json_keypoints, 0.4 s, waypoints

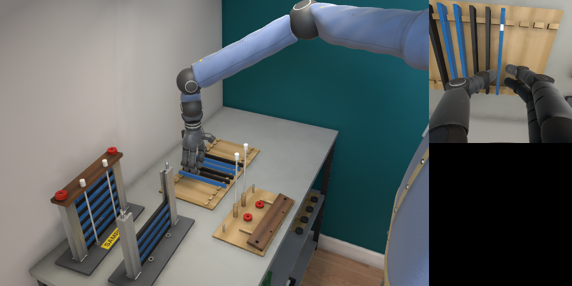R 858 -381 74, 0 -3 -100, -1 100 -3, 16, tips 0 -20 177, 15 19 178, -15 19 178. Base. Camera 218 637 907, 41 -75 -52, -88 -47 -2
{"arm": {"points": [858.9, -377.2, 194.4, 858.5, -398.7, 75.0, 858.1, -362.3, 74.0], "thumb": [0.0, -20.1, 176.7], "index": [15.2, 18.8, 178.0], "middle": [-15.2, 18.7, 177.9]}, "base": [0.0, 0.0, 0.000]}

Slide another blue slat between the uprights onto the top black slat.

{"arm": {"points": [857.7, -379.0, 175.3, 857.5, -400.4, 55.8, 857.5, -364.4, 54.8], "thumb": [0.0, -19.8, 176.7], "index": [15.2, 18.2, 177.9], "middle": [-15.2, 17.9, 177.8]}, "base": [0.0, -0.1, 0.000]}
